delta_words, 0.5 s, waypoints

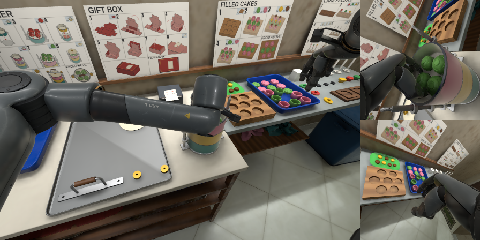R 411 250 443, 1 100 0, 40 0 92, 42, tips 17 18 124, 26 76 125, 6 76 125, -13 40 67. L 62 374 421, -28 95 17, -31 8 -95, 29, tips 16 -15 124, 26 -76 125, 6 -44 68, -13 -41 61. Base. Head -7 43. Camera 512, 0 69 73, 100 0 0

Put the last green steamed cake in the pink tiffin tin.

R left 6 away 2 tipaway 1 tipleft 2 close 1t500500500i500500500m500500500r500500500 L right 0 open 4t501503500i500499500m500500500r500500500 B500500500
